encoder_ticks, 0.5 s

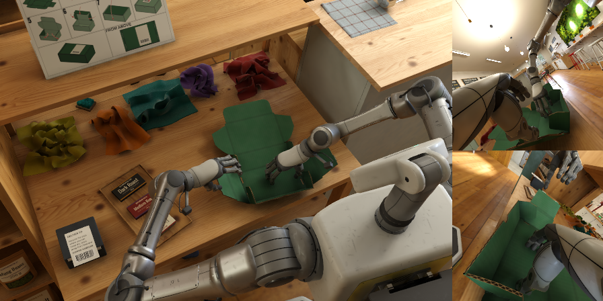R joints 72 41 -112 88 -53 12 120, 518 -33 18, 1 0 -100, 11 99 0, 75, tips 11 5 134, 25 96 135, 6 98 135, -11 96 131. L joints 8 55 -18 117 119 -48 -64, 485 192 152, 12 -62 -77, -19 75 -63, 67, tips 12 -10 134, 25 -92 135, 7 -93 135, -11 -93 131. Torso joints 803. Base. Camera -278 500 1433, 55 -21 -81, -29 -95 5
2867,2515,772,3050,1445,2190,3416,75,11,5,134,25,96,135,6,98,135,-11,96,131,2137,2677,1843,3376,3399,1503,1319,67,12,-10,134,25,-92,135,7,-93,135,-11,-93,131,803,0,0,2048

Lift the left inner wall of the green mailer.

2858,2512,772,3044,1444,2193,3411,75,11,5,134,25,97,135,6,94,136,-11,96,131,2389,2680,1680,3261,3343,1367,1530,52,13,-17,134,25,-84,135,7,-85,135,-11,-86,131,802,0,0,2048
